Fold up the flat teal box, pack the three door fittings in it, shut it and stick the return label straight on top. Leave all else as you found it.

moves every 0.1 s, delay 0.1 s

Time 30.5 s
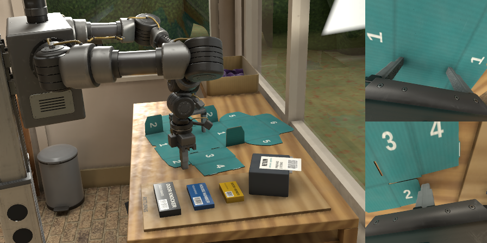C522 R490673580501600500534499406000e508571533 L495672645500600501406500467110e461579688

R500495506
R499489507
R499484509
R498480512
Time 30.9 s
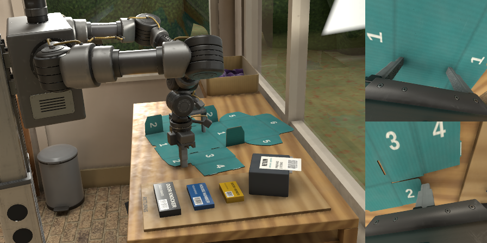C522 R490671580501600499534499406000e508570533 L495672645500600501406500467110e461579688

R497477515
R494477524503500501500
R491480533504500502500e498484519
R488488541510500504500
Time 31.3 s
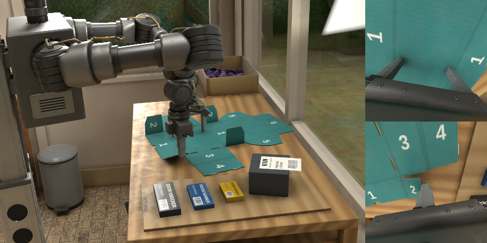C522 R488661585501600499533499406000e508561538 L495672645500600501406500467110e461579688

R486499546515499506500
R488507540517500506500
R489513536517500506500
R490520533515500505500
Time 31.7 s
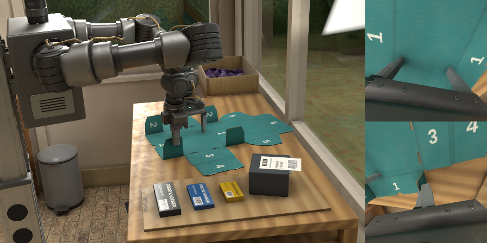C522 R483660601494598517533518407000e508568537 L495672645500600500406500467110e461579688

R491526531511500504500
R494527523
R495523512501502501500
R492505500494513502500e499499518
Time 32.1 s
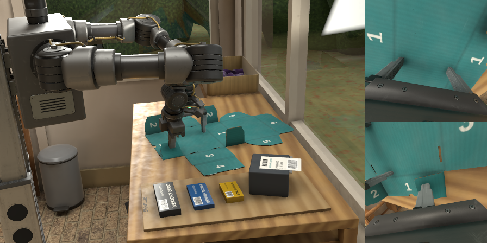C522 R479669611490595529532530410000e508579539 L495672645500600500406500467110e461579688

R484489494489526503500e499482528
R478486490487535504500e497480533
R478489490488539503500e496484532 Le500508499
R478493488489540503500e495489531 Le500508499
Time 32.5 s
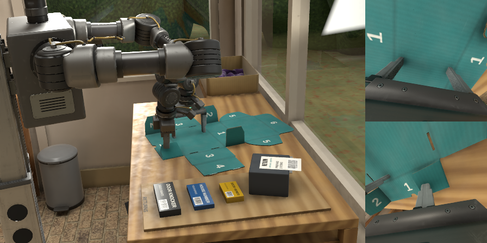C522 R473666609495598519498519402000e507573550 L495672645500600500406500467110e461579687

R479495487490541503500e494491529 Le500507499
R484496485491541503500e494493523
R490498483492542502500e496495515
R500499479493542502500e499494502
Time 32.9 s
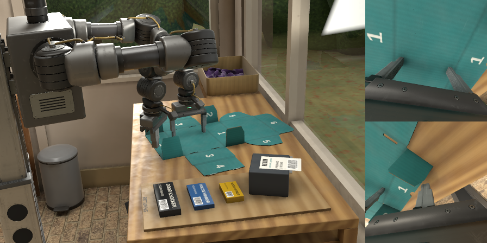C522 R465664604498600510452508413000e506571558 L495672645500600500406500467110e461579688

R508501476494542501500
R514502476495538500500
R517502481496533500500
R519499492498521500500
